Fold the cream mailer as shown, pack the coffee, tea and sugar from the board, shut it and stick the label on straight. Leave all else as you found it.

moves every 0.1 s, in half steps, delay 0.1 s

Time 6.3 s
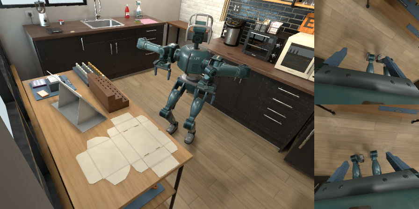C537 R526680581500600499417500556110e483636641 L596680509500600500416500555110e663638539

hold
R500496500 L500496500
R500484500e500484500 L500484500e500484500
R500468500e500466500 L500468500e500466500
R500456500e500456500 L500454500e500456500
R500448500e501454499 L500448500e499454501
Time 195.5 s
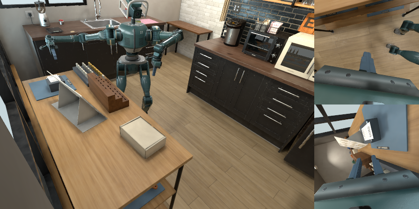C537 R295677632548544424477590537030e331658718 L509680588487599491475505597000e558617654

B487479516
B488481515
B489482514
B490484513
B491485511
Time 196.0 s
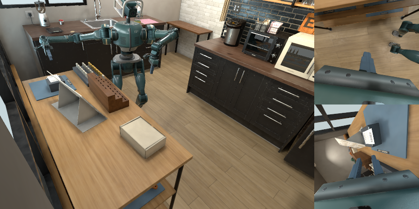C537 R288677627552544427474590536030e319658715 L505680596488599491469505595000e549617664

B492487510
B493488509
B494490508
B495492506
B496494505
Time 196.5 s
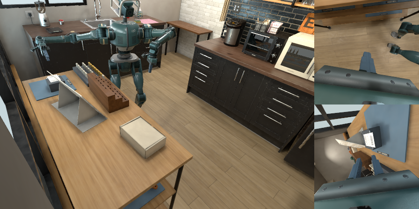C537 R284677624555544429473590535030e311658713 L501679600488599490466505594000e543617671

B496495504
B497496503
hold
hold
hold
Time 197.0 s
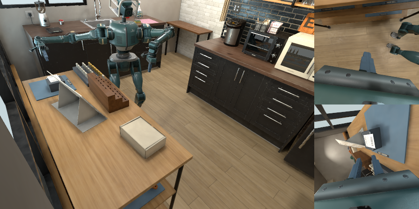C537 R283677623555544429473590535030e309658712 L500679601488599490465505594000e541617673

hold
hold
R508522479492500494500
R518546460485500489500
R520556453484498488500
R521552455484498488500
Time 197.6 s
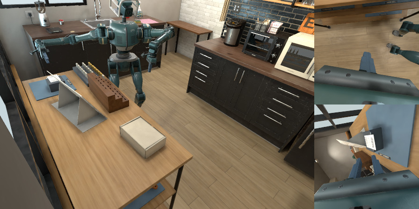C537 R285682619557538427477593530030e310662710 L501680601488599490465505594000e541617673

R521552455482500486500
R518550457485500486500
R512530474491500492500
R503508492
hold
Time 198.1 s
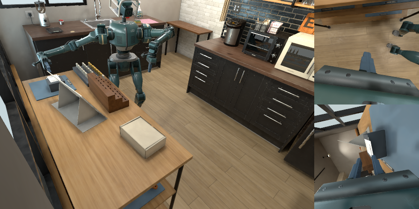C537 R290694608561520424487598516030e312672700 L500680601488599490465505594000e541617673

hold
R506522489489500491500e517532474
R517540477478500482494e530556449
R525538467478500482500e527546449
R526522466484500488500e519528464
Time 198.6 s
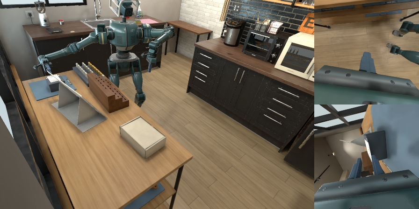C537 R292698606562510422494600508025e316679694 L500679601488599490465505594000e541617673

R523508472492500494500e513518478
R518504478497500497476e508512491
R511502488
R503500495
R501500499
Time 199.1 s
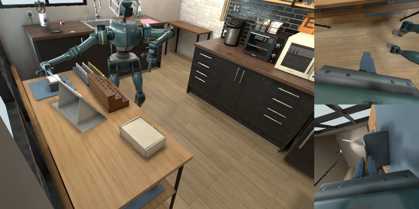C537 R297701599563499422501600500006e319684689 L500680601488599490465505594000e541617673

R503500497
hold
R503498497
R501488499
R499476501
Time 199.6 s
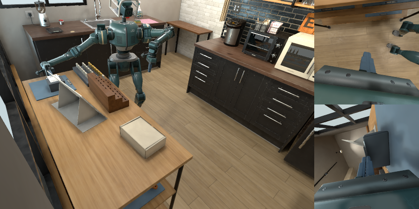C537 R297701599562500422500600500000e319684689 L500679601488599490465505594000e541617673

R491458511
R482448524501500501500
R480438526504500504500
R483432520507500505500
R486428515509500508500
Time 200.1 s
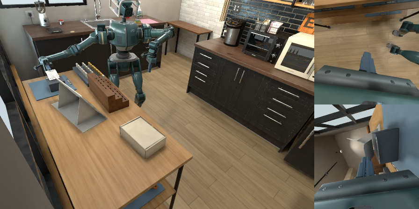C537 R294690602562502422499600502000e316680695 L500679601488599490465505594000e541617673

R488424513512498511500
R491420514512498511500
R492428512511500509500
R495456507508500506500
hold
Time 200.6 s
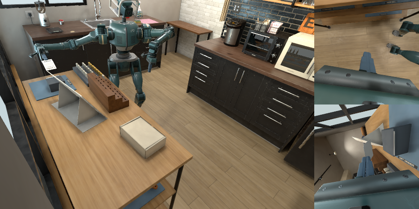C537 R291670607562516423490599512000e311669701 L501680601488599490465505594000e541617673

hold
R500500500499500499500
hold
B501501499
B502502498
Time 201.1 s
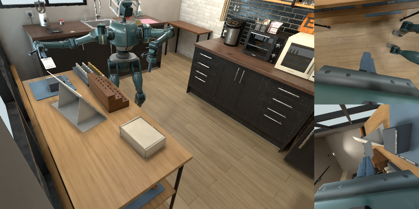C537 R291668607562517423489598514000e310668701 L501680601488599490465505594000e541617673

B502504497
B503506496
R500500500 B505508494
B506509492
B507510491
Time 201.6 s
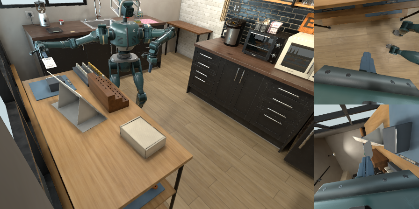C537 R292668608561517423490599514000e313668702 L502679600488599490467505594000e543617671

B508512490
B509514489
B510516488
B511517487
B512518485
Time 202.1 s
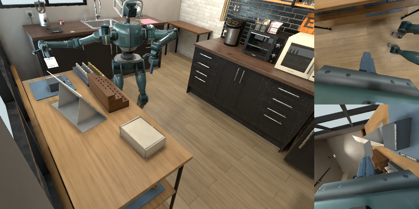C537 R296668611558517420490599514000e320668704 L505680595488599491470505595000e549617664

B513520484
B514522483
B515523482
B516524480
B516525479
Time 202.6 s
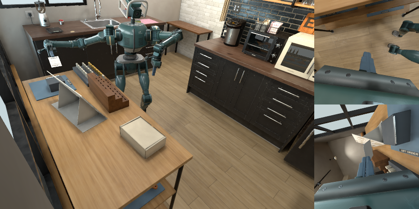C537 R302668616553517417491599515000e332668708 L510679587487599492476505597000e558617653

B517526478
B518528477
B520529476
B520530476
B521531475
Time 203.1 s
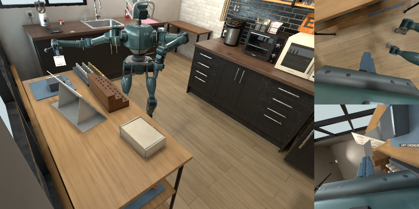C537 R310668623545517413492599515000e348668711 L515680575486599493485505599000e569617637

B521532474
B522533473
B522533473
B523535472
B523535471
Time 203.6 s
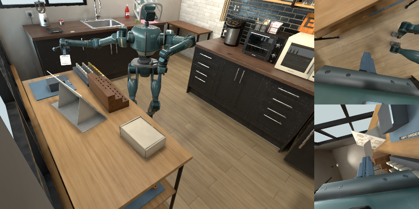C537 R321668629536517408494599516000e368668713 L519679561486599494495505600000e580617617

B525537470
B525537470
B525538469
B526538469
B526538469
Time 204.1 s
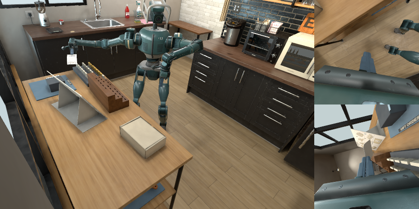C537 R334668635526517405496599517000e390668713 L523680545485599496506505600000e590617594

B526539468
B526539468
B527540467
B527539468
B527540468
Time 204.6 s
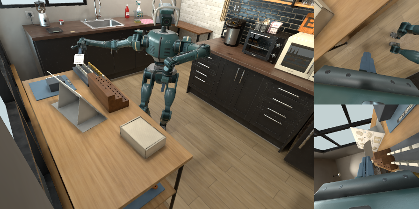C537 R348668639514517402498599517000e413668710 L526679527485599498518505598000e597617567

B527540467
B527540467
B527540467
B526540468
B526539468
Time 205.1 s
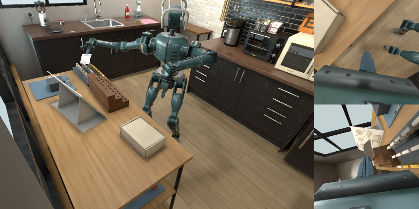C537 R364668642501517402500599517000e437668704 L525680508485599500530505595000e601617540

B527539468
B527539468
B526538469
B525538468
B524537470
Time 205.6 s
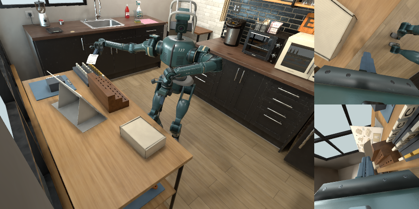C537 R379668643489517402502599517000e459668695 L523679490485599501542505591000e602617512

B524537470
B525536470
B524535471
B523534473
B522534473
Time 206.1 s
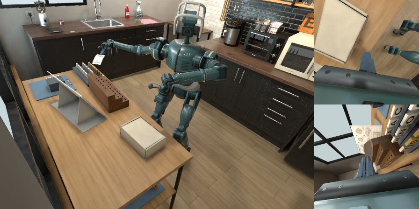C537 R393668642478517404504598517000e479668685 L519680474485599503552505585000e600617486

B522533473
B522533473
B521532474
B520530476
B519528477
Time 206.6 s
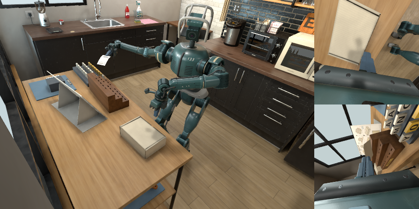C537 R406668640468517407506599516000e496668674 L513680459485599505561505579000e595617463

B518528477
B517527478
B516525480
B516524481
B515523481
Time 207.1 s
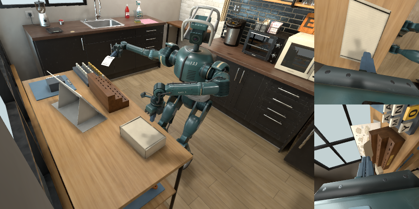C537 R416668637461517410507599516000e509668663 L508679448486599506567505574000e590617445

B514521482
B513520484
B512518486
B511517486
B510516487
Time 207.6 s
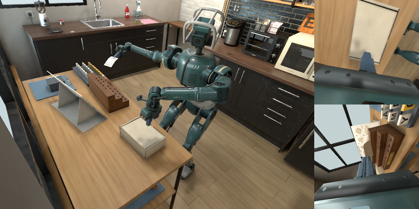C537 R423668634455517412508599515000e517668654 L503680440486599507572505570000e585617432

B509514489
B508512490
B507511491
B506509493
B505507494
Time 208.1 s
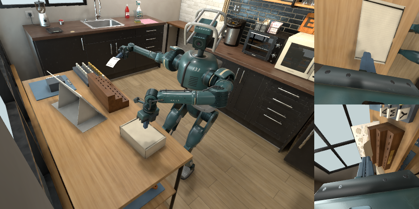C537 R428668632451517414509599515000e523668648 L499680435487599507575505566000e581617423

B504506495
B502504497
B501503498
hold
hold
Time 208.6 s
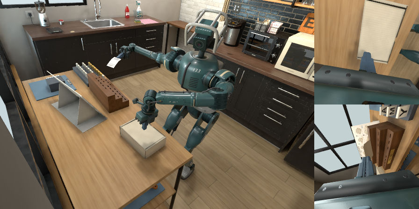C537 R430668631450517415509599515000e525668646 L498680433487599508576505565000e579617420

R501498492
R507490454506500498500
R514482413510500494500
R516478392513500491500
R517478389513502491500
